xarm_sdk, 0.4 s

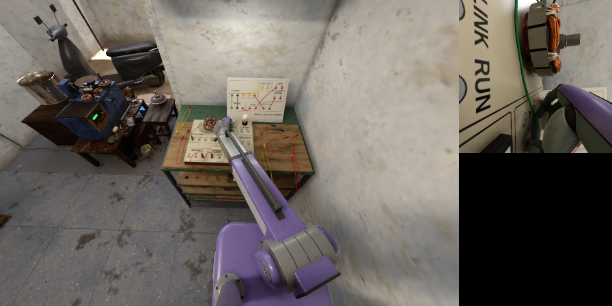R 783 191 905, 35 -59 -73, 88 46 5, 0, tips 16 35 103, 19 61 103, 7 32 77, -8 30 69, -17 30 59. Base. Head 2 55. Camera 28 175 1666, 58 2 -82, 4 -100 0
arm.set_servo_cartesian([783.3, 190.9, 905.3, 175.8, 43.0, 114.8])
arm.set_gripper_position(0)
arm.move_thumb(16.2, 34.6, 102.8)
arm.move_index(19.0, 61.4, 102.8)
arm.move_middle(6.9, 32.1, 77.1)
arm.move_ring(-7.9, 29.5, 69.4)
arm.move_little(-17.0, 30.1, 59.5)
base.move(0.0, 0.0, 0.0)
head.move(2.2, 54.6)

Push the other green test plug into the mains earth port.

arm.set_servo_cartesian([786.0, 187.0, 903.0, 176.0, 43.0, 114.8])
arm.move_thumb(18.0, 37.5, 103.7)
arm.move_index(18.9, 58.7, 103.9)
arm.move_middle(5.9, 36.1, 87.1)
arm.move_ring(-8.9, 31.5, 78.4)
arm.move_little(-18.0, 32.2, 70.5)
